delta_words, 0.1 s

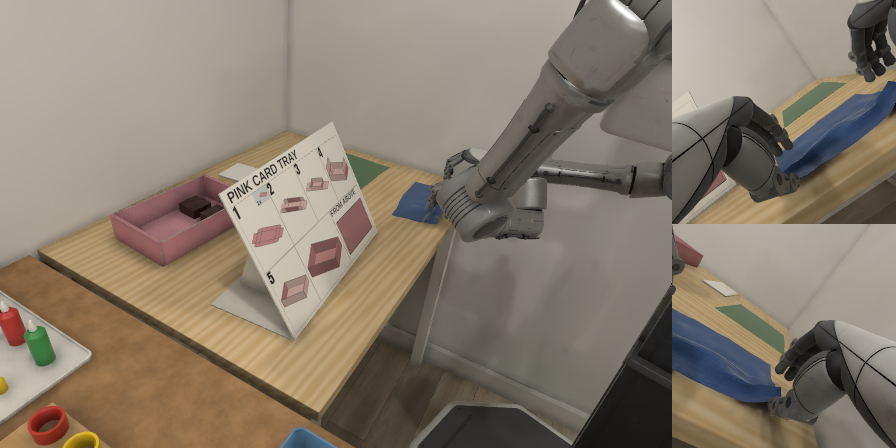R 401 586 1196, -41 88 25, -74 -48 47, 31, tips 15 27 135, 25 74 135, 7 74 136, -11 75 131. L 331 585 1027, -39 87 29, 71 49 -51, 31, tips 15 -27 134, 25 -74 135, 6 -75 135, -12 -75 131. Base. Camera 630, 4 54 84, 100 -7 0

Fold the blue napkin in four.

R up 24 tipnear 3 tipright 5 open 3t500498500i500501500m500502500r500501500 L up 23 tipnear 4 cw 1 tipright 4 open 4t500503500i500498500m500499500r500498500 B500500500
